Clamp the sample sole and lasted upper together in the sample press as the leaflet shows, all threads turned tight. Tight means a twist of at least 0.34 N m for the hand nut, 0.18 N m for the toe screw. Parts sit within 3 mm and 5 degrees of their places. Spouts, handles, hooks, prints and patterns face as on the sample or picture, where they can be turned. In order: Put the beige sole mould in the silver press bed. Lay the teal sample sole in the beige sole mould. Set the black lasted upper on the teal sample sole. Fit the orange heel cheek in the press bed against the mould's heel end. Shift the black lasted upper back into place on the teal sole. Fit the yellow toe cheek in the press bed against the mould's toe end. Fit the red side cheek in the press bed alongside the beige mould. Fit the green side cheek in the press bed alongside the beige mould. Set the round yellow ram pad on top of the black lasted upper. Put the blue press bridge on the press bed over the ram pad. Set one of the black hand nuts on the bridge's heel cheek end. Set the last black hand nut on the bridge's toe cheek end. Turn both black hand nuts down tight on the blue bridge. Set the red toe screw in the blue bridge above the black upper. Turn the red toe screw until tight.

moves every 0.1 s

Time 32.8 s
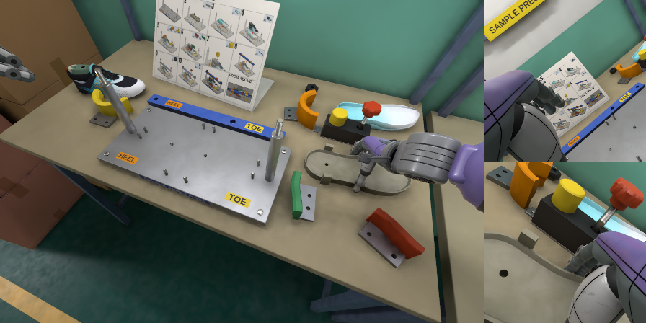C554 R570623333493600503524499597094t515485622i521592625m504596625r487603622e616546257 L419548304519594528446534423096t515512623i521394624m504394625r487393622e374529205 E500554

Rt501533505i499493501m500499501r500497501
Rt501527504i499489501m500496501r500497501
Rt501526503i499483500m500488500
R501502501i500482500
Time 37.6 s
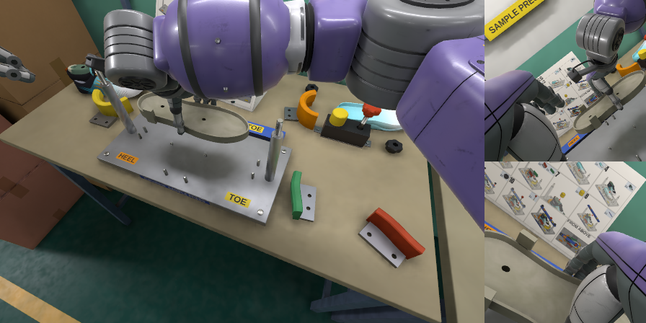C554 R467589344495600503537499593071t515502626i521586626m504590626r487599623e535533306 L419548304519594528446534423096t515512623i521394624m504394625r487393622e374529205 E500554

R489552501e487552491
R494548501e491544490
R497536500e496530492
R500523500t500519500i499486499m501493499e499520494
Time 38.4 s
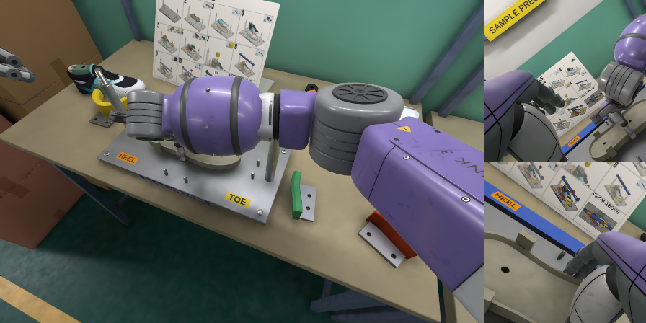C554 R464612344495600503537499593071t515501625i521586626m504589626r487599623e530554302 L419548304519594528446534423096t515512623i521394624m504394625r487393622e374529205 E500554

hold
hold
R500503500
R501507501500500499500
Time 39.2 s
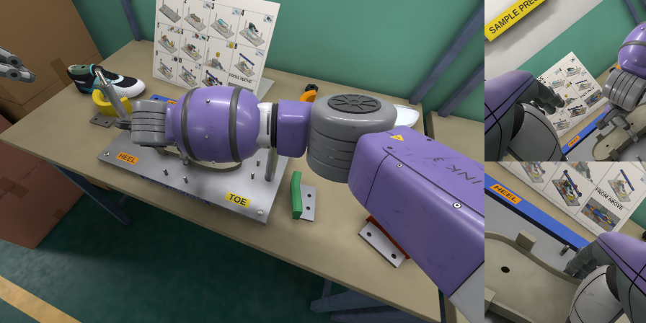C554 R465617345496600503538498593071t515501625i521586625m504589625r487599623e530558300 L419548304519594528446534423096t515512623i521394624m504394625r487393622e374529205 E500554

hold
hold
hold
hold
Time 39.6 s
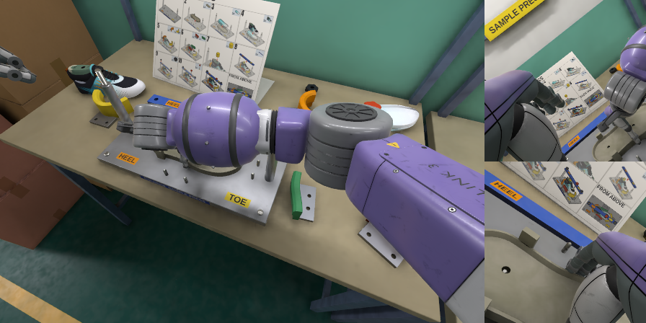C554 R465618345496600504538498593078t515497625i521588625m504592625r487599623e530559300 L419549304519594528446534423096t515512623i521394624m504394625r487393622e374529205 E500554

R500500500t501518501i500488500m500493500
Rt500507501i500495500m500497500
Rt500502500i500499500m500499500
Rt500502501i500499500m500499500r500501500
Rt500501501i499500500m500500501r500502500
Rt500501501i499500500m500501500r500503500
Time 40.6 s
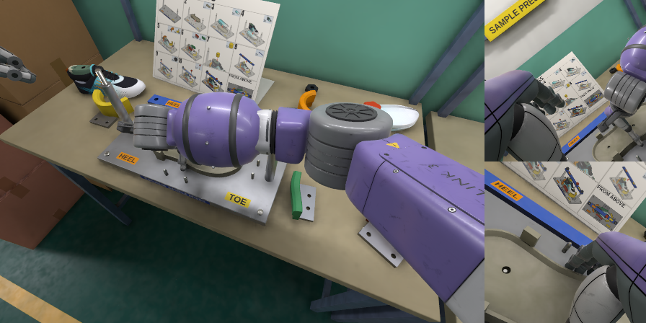C554 R465618345496600504537498593096t515484621i521606623m504609624r487614618e530559300 L419549304519594528446534423096t515512623i521394624m504394625r487393622e374529205 E500554

Rt500493496i500508496m500506496r500507495
Rt501500500i500501499r500501499
Rt501504502i500499500r500499501
Rr500497502
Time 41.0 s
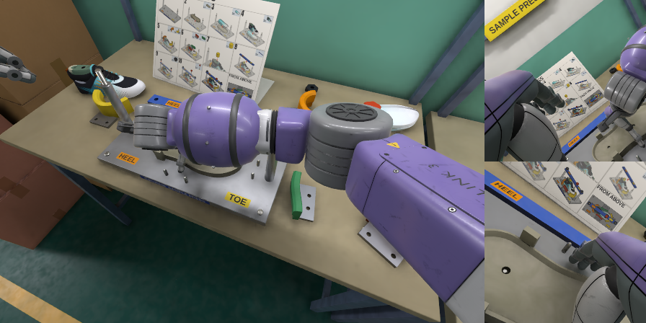C554 R465618345496600504538498593096t516478618i521614620m504614621r487620614e530559300 L419549304519594528446534423096t515512623i521394624m504394625r487393622e374529205 E500554

Rr500496503
Rr500496503
hold
hold
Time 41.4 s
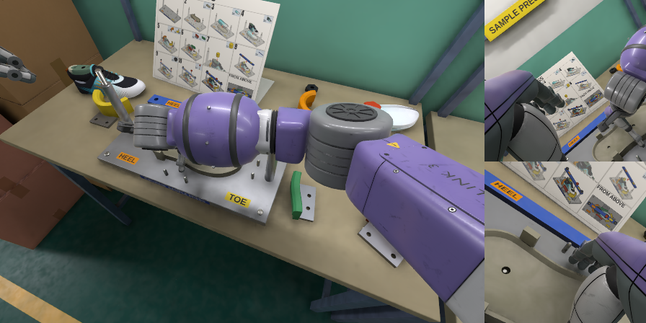C554 R465618345496600504538498593096t515480619i521613620m504614620r487615617e530559300 L419549304519594528446534423096t515512623i521394624m504394625r487393622e374529205 E500554

R500499500
R500494500
R500486500
R500473500
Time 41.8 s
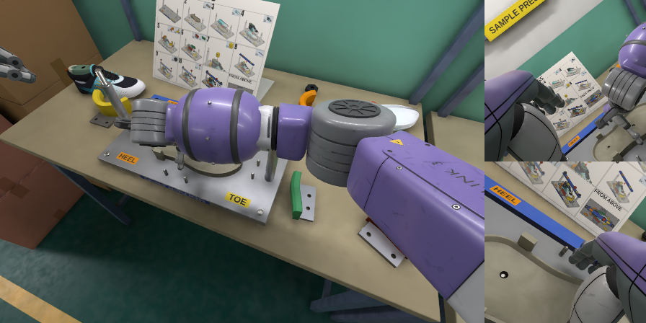C554 R465614345496600504537498593096t515480619i521613620m504614621r487615617e530558300 L419549304519594528446534423096t515512623i521394624m504394625r487393622e374529205 E500554

R500462500
R503452501e506476509
R510448502501499499500e512467512
R524451506503498498500e525462513
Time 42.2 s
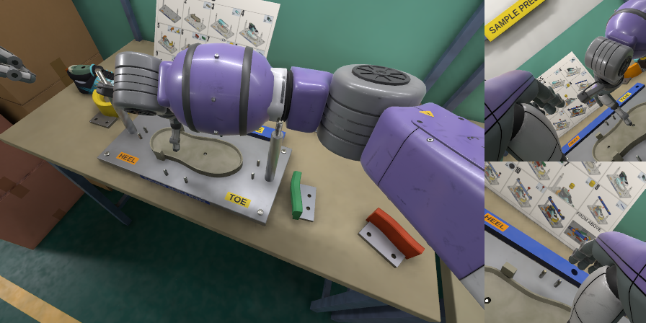C554 R467595345496600505537497593096t515480619i521613620m504614620r487615617e533549304 L419549304519594528446534423096t515512623i521394624m504394625r487393622e374529205 E500554

R538459509505497498500e538469510
R546464511507497498500
R547467511507497498500
R548469512507496497500
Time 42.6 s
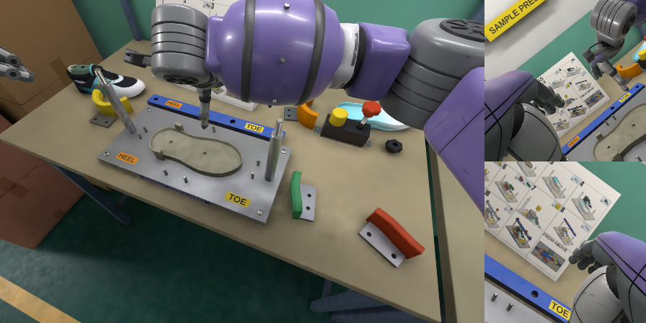C554 R485580350499599515532487594096t515480619i521613620m504615620r487615617e550538306 L419548304520594528446534423096t515512623i521394624m504394625r487393622e374529205 E500554

R551472513507496497500e551483493
R552479512507496498500e552486489
R555484513507496498500e554490484
R557491514506496499500e554501479
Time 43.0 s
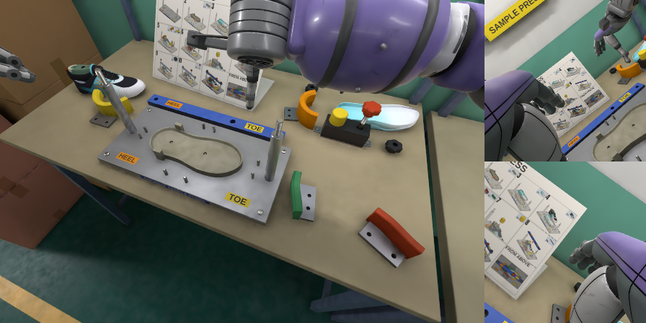C554 R507572356501597525526476594096t515480619i521613620m504615620r487615617e571533302 L419548304520594528446534423096t515512623i521394624m504394625r487393622e374529205 E500554

R557495515506496499500
R559500515505496499500
R557500514504495500500
R557501514502495500500e541499468
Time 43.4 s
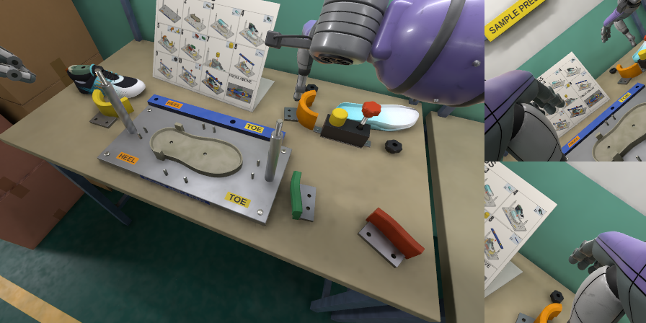C554 R531571362499595531520470593096t515480619i521613620m504615620r487615617e592535291 L419549304520594528446534423096t515512623i521394624m504394625r487393622e374529205 E500554

R558501515500495500500e536496468
R558500516498495501500e531495469
R559501516497495502500e526496471
R558505516495495502500
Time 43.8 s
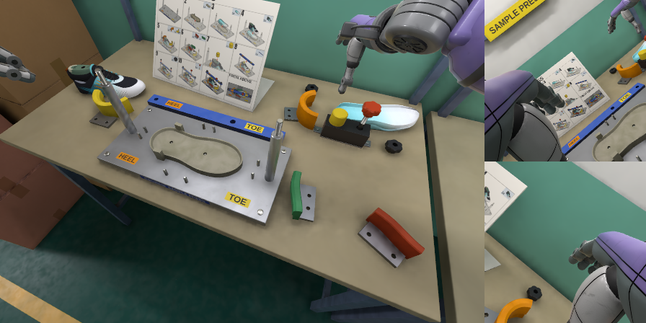C554 R554572368496596527513473596096t515480619i521613620m504615620r487615617e605533278 L419548304520594528446534423096t515512623i521394624m504394625r487393622e374529205 E500554

R558510516494495501500
R555516516493495501500
R552522515492495501500
R551527515491495501500
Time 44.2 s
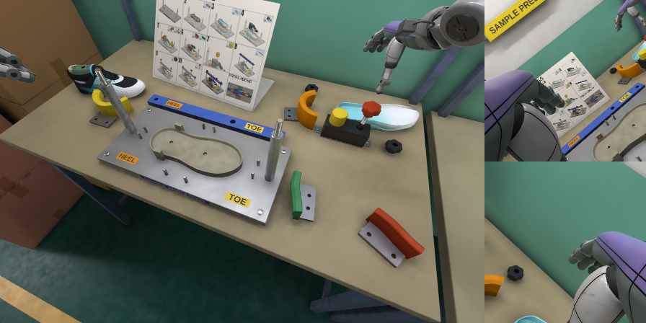C554 R576579374492598516506484599096t515480619i521613620m504615620r487615617e609534273 L419548304519594528446534423096t515512623i521394624m504394625r487393622e374529205 E500554

R551530515491495501500
R544535513492495500500e489507515
R539542511492496500500
R528546508494497499500
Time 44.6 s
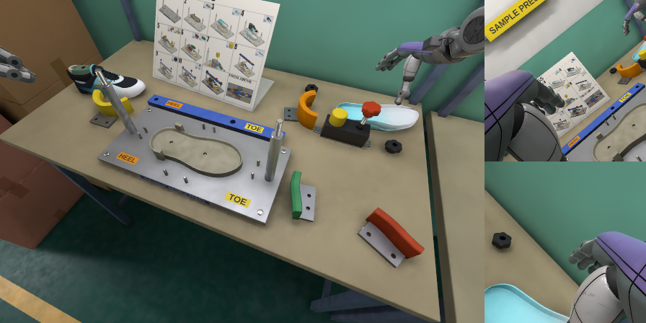C554 R593594379490599504500496600096t515480619i521613620m504615620r487615617e605537278 L419549304519594528446534423096t515512623i521394624m504394625r487393622e374529205 E500554

R519550505
R509539503499499499500
R504526501
R501511500
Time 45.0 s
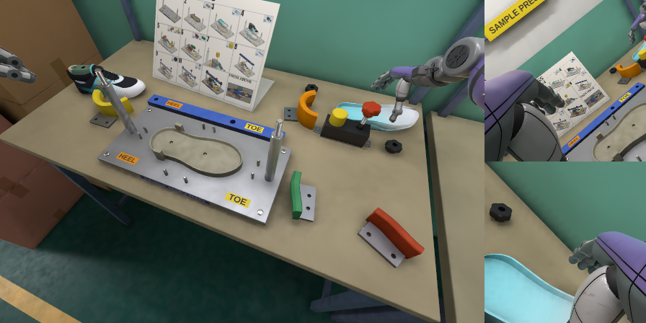C554 R597609380491600501499499600096t515480619i521613620m504615620r487615617e599545283 L419549304519594528446534423096t515512623i521394624m504394625r487393622e374529205 E500554

R500504500
hold
hold
R499507500500502500500t500501501i500497502m500498502r500496502
R499514501500503500500t500506504i500492505m500492505r500491504
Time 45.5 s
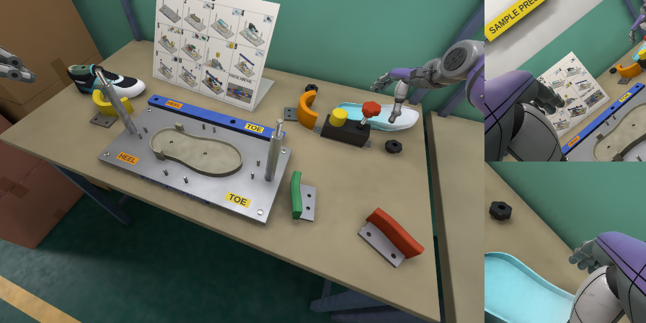C554 R597610380491600502500498600096t515480619i521613620m504614621r487614618e599546283 L419549304519594528446534423096t515512623i521394624m504394625r487393622e374529205 E500554

R499521501500503500500t500510505i500488505m500488504r500487504
R500523501t500513505i500487504m500487503r500489502
R499521500t500513503i500490502m500489501r500490501
R500516500t500510501i500491500m500488500r500488500
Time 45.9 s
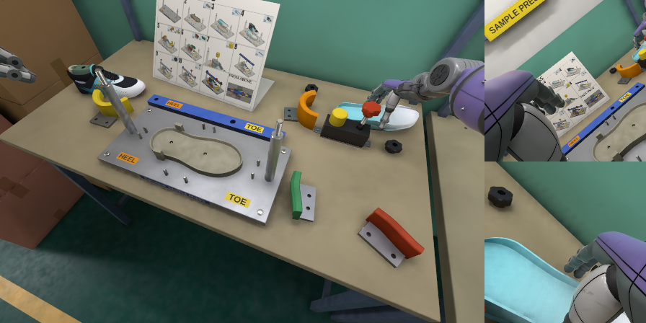C554 R597618380491600502502499600090t515494625i521598626m504599625r487599622e596550284 L419549304519594528446534423096t515512623i521394624m504394625r487393622e374529205 E500554

R500508500t500509500i500489500m500488500r500488500
Rt500509500i500489500m500488500r500502500
Rt499498500i500488500m500501500
Rt499503501i500501500m499500500r500499500
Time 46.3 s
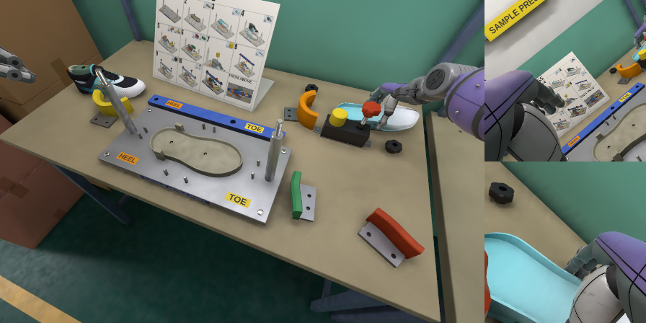C554 R597620380491600502502498600077t516497624i521588626m504591625r487597622e595552284 L419549304519594528446534423096t515512623i521394624m504394625r487393622e374529205 E500554

Rt500510501i500499500m500498500r500499500
Rt501518501i500496500m500496500r500498500
Ri500493500m500495500r500498500
hold
Ri499493500m500494499
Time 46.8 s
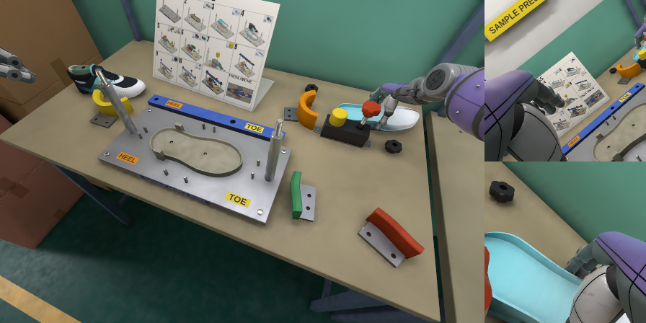C554 R597620380491600502502498600074t516500625i521588625m504591625r487594621e595552284 L419549304519594528446534423096t515512623i521394624m504394625r487393622e374529205 E500554

Rr500497500
Rm500495500
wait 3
R500496500
R500490500
